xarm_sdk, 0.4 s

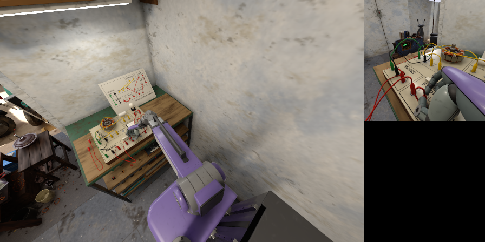R 593 76 926, -31 53 -79, 87 49 0, 0, tips 21 37 105, 20 56 103, 7 33 75, -8 30 69, -17 30 61. Base. Head -42 50. Camera 14 119 1673, 48 -43 -76, -67 -74 0
arm.set_servo_cartesian([593.4, 76.1, 926.3, -179.8, -38.0, 119.5])
arm.set_gripper_position(0)
arm.move_thumb(20.5, 36.7, 104.9)
arm.move_index(19.5, 56.4, 102.9)
arm.move_middle(6.9, 33.3, 75.0)
arm.move_ring(-8.1, 29.6, 68.9)
arm.move_little(-16.8, 30.5, 60.6)
base.move(0.0, 0.0, 0.0)
head.move(-42.0, 49.6)

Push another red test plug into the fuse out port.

arm.set_servo_cartesian([593.7, 75.8, 927.2, -179.9, -38.0, 119.5])
arm.set_gripper_position(52)
arm.move_thumb(17.0, 29.8, 104.3)
arm.move_index(17.6, 66.1, 105.0)
arm.move_middle(6.2, 36.6, 84.8)
arm.move_ring(-8.4, 30.2, 76.5)
arm.move_little(-17.9, 32.7, 70.0)
base.move(0.0, -0.1, 0.0)
